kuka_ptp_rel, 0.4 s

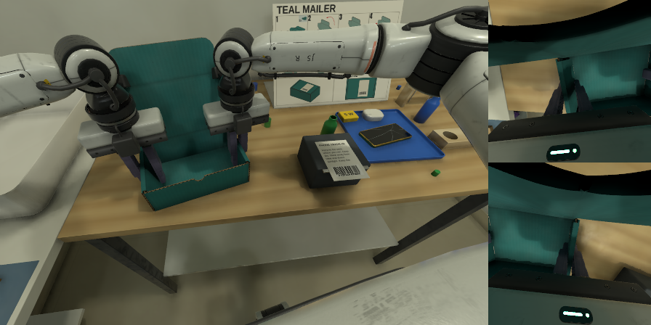R joints 98 28 -99 91 -83 85 -121, 485 -111 15, 0 1 -100, 7 -100 -1, 9. L joints 94 27 -92 93 -86 90 -110, 473 95 27, 0 -1 -100, 6 -100 1, 25. Torso joints 236. Base. Head -17 49. Camera 142 -22 403, 63 -19 -75, -29 -96 0

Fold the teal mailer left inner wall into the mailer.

R: PTP_REL {A1 0.03, A2 -0.07, A3 0.01, A4 -0.02, A5 0.01, A6 0.05, A7 0.05}
R: GRIP(6.9)
L: PTP_REL {A1 -0.01, A2 1.28, A3 -0.02, A4 0.90, A5 -0.16, A6 -0.01, A7 -0.26}
L: GRIP(12.4)
